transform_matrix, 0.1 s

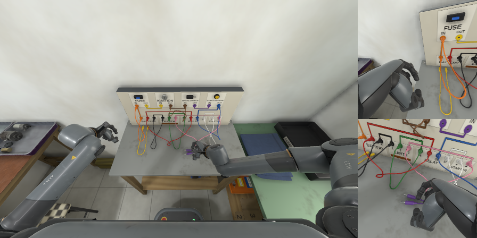R 441 -84 32, -9 41 -91, 98 -11 -15, 11, tips 18 27 107, 26 66 109, 6 44 75, -13 40 67. L 471 328 167, 12 -37 -92, -82 -56 12, 11, tips 17 -27 108, 26 -66 109, 6 -44 75, -13 -40 66. Base. Head 0 49. Camera 128 0 699, 66 0 -75, 0 -100 0
right matrix: 0.156 0.983 -0.093 0.441 0.907 -0.105 0.407 -0.084 0.390 -0.148 -0.909 0.032; gripper: 0.011; thumb: 0.018 0.027 0.107; index: 0.026 0.066 0.109; middle: 0.006 0.044 0.075; ring: -0.013 0.040 0.067
left matrix: 0.556 -0.822 0.121 0.471 -0.744 -0.557 -0.369 0.328 0.371 0.115 -0.921 0.167; gripper: 0.011; thumb: 0.017 -0.027 0.108; index: 0.026 -0.066 0.109; middle: 0.006 -0.044 0.075; ring: -0.013 -0.040 0.066
base: 0.000 0.000 0.000
head: 0.002 0.850

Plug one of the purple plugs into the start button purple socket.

right matrix: 0.160 0.983 -0.092 0.442 0.907 -0.110 0.407 -0.083 0.390 -0.148 -0.909 0.030; thumb: 0.018 0.029 0.107; index: 0.026 0.065 0.108
left matrix: 0.558 -0.821 0.120 0.471 -0.742 -0.559 -0.370 0.328 0.370 0.118 -0.921 0.167; index: 0.025 -0.066 0.109; ring: -0.014 -0.041 0.066
head: 0.004 0.851
